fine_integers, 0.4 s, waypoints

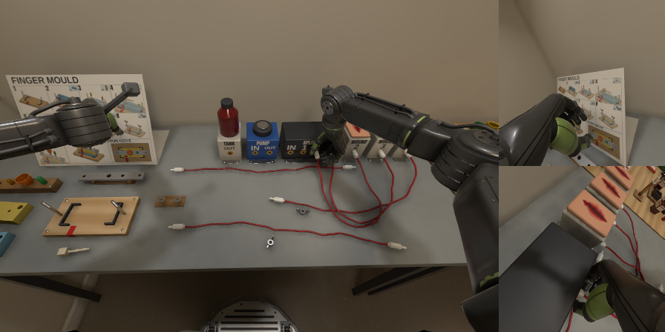R 592 -236 52, 3 43 -90, -1 -90 -43, 24, tips 15 27 125, 21 67 125, 5 65 124, -12 67 122, -27 69 110. L 536 366 219, 46 8 -89, -56 -75 -36, 25, tips 15 -27 124, 21 -66 125, 4 -67 125, -12 -67 121, -27 -69 109. Base. Head 0 50. Camera 99 3 575, 64 0 -77, 0 -100 0
59235,-23629,5207,-26927,257,-424,2426,1520,2711,12466,2080,6732,12516,464,6542,12396,-1215,6683,12161,-2737,6850,10962,53553,36561,21925,-26669,9728,-6051,2474,1489,-2691,12424,2116,-6645,12486,397,-6685,12524,-1244,-6715,12144,-2737,-6866,10928,0,0,0,2,8714

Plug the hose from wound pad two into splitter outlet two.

56430,-25361,10935,-27360,-485,-909,2518,1509,2727,12465,2079,6669,12506,438,6744,12511,-1203,6718,12168,-2733,6870,10964,53593,36426,21957,-26661,9728,-6053,2505,1478,-2639,12431,2116,-6670,12516,401,-6709,12527,-1247,-6703,12148,-2709,-6864,10929,19,-5,2,2,8711
